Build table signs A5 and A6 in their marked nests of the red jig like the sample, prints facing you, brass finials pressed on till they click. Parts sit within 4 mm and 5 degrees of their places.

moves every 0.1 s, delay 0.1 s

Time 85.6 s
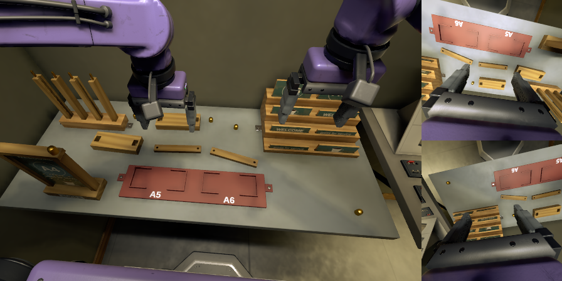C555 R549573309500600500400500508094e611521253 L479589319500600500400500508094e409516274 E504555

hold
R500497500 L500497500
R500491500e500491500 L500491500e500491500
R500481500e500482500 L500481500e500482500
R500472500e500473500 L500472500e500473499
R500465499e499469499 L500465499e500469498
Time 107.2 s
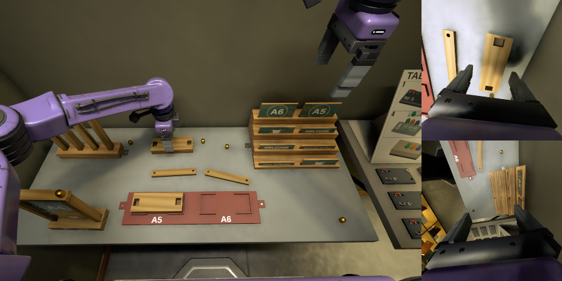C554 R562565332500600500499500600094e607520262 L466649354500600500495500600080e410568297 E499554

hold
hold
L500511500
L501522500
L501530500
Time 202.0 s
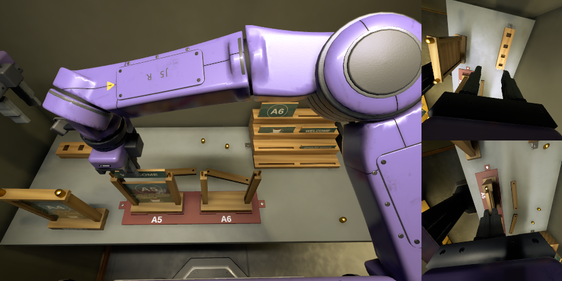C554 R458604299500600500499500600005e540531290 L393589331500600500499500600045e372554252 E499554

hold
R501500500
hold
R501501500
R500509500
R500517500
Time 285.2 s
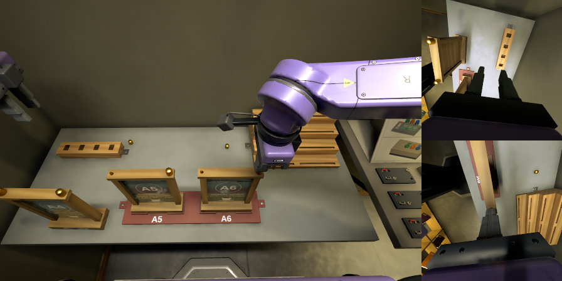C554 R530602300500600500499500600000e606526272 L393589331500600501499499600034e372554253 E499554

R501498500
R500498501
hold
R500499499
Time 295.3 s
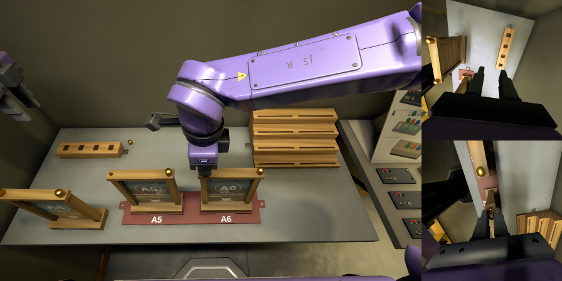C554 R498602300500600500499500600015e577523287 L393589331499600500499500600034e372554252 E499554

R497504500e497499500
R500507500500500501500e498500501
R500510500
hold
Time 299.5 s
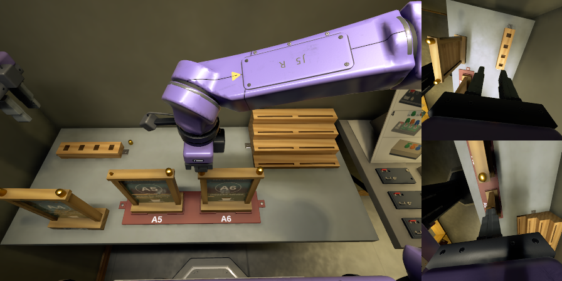C554 R497602300500600500499500600001e576523287 L393589331500600500499500600034e372554252 E499554

hold
R500500499
R500506500
R500512500
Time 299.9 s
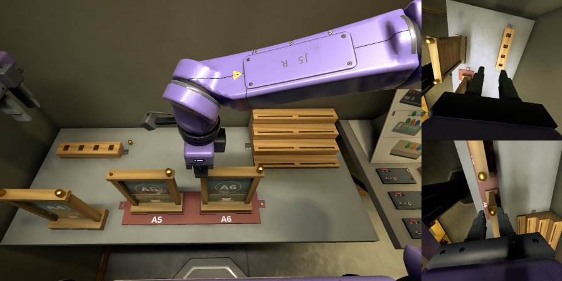C554 R497601300500600500499500600028e577523287 L393589331500600500499500600034e372554252 E499554

R500513500
R500509500
hold
hold
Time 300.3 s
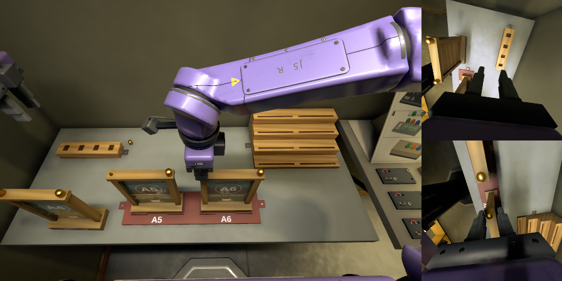C554 R497605300500600500499500600028e576524288 L393589331500600500499500600034e372554252 E499554

R500501500
R500501500500500500472
hold
R500500500
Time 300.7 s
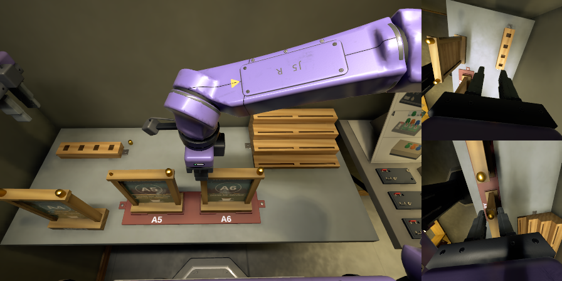C554 R497605300500600500499500600017e576524288 L393589331500600500499500600034e372554252 E499554

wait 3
R500498500
R500496500
R500495500
hold
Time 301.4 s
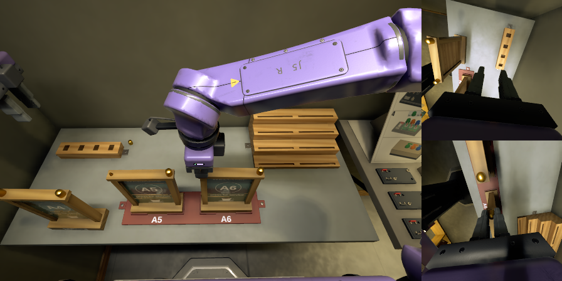C554 R497604300500600500499500600015e576524288 L393589331500600500499500600034e372554252 E499554

hold
hold
hold
R500502500
R500504500
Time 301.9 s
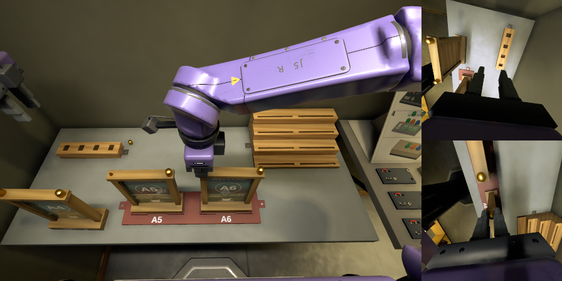C554 R497604300500600500499500600015e576524288 L393589331500600500499500600034e372554252 E499554

hold
R500503499500500500519
hold
hold
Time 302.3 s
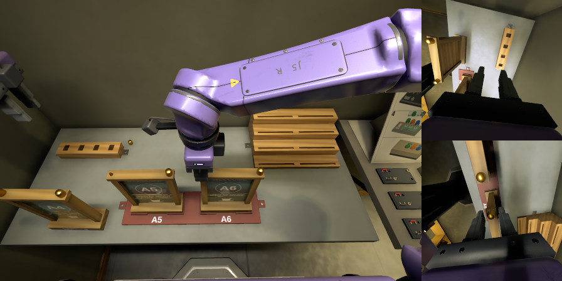C554 R497605300500600500499500600034e576524288 L393589331500600500499500600034e372554252 E499554

hold
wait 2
R504488502 L506511505500496500500
R510477504 L512522511500491500500
R527473510 L519537517500485500500
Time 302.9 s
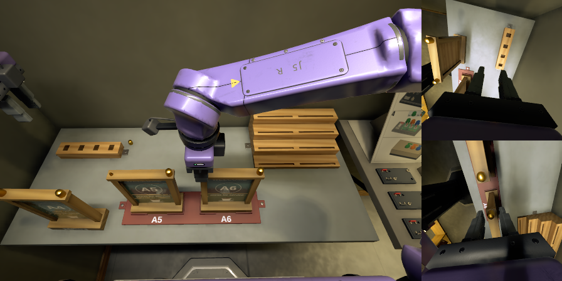C554 R497604300500600500499500600034e576524288 L394591332500600500497500600034e372554252 E499554

R544477516 L524547522500481500500
R559485521e550500478 L528554525500479500500e509503525
R566489524 L530557527500477500503e512504530
R569491525 L531558527501477500500
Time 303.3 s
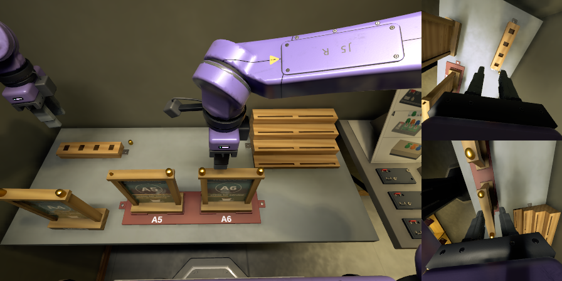C554 R509597305499600500499500600034e587523283 L401604338499600500478500598034e374554258 E499554

R569492525 L530558527501476499500
R569493525 L530558527501476499500
R569494525 L530559527501476500500
R570494525 L530559527501477500500
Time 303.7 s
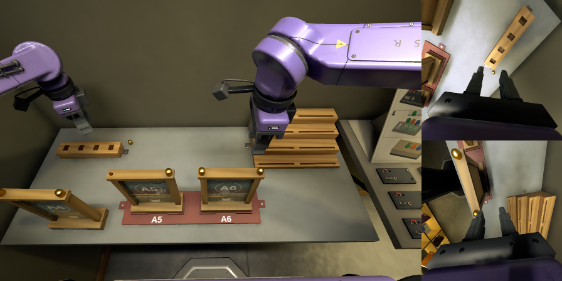C554 R530594312499600500499500600034e603526275 L410622346500600499455501589037e379555268 E499554

R570494526 L530559527501477500500e526515538
R570494525 L530558527501477500500
R570494525 L528555526501478500500
R570494525 L525548523501481500500
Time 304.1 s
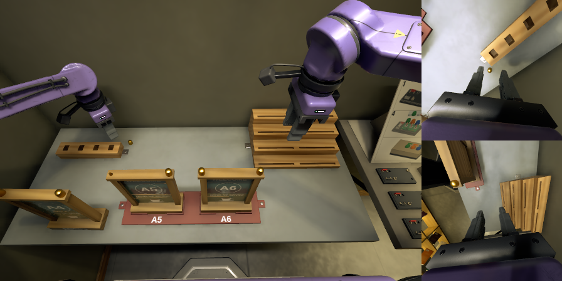C554 R551592320499600500499500600034e614531266 L419640354500600499435501576037e387558280 E499554

R570494525 L520538518501484500500
R569494525 L514525512
R566494524
R558494521
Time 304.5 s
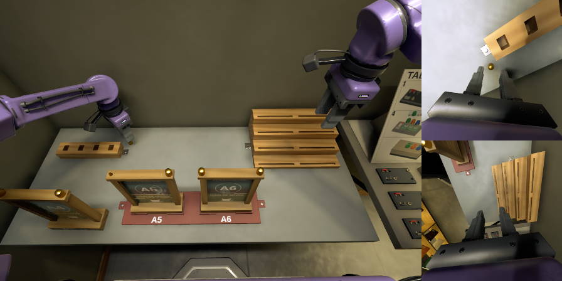C554 R572591327499600500499500600034e621535260 L425651360500600499424500564037e395563288 E499554

R547495517500500498500 L500501501501499500500
R531497511
hold
hold
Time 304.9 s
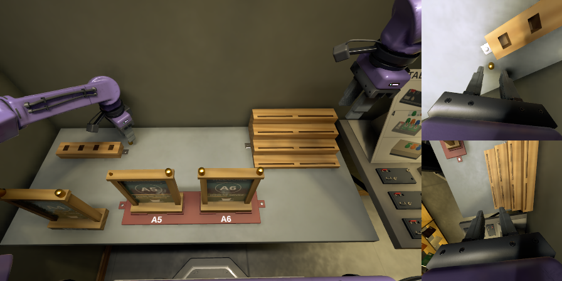C554 R585589333499600500499500600034e623537257 L425652360500600500423500563037e396563289 E499554

hold
hold
L501509499
L502519499
L503526498e503514503
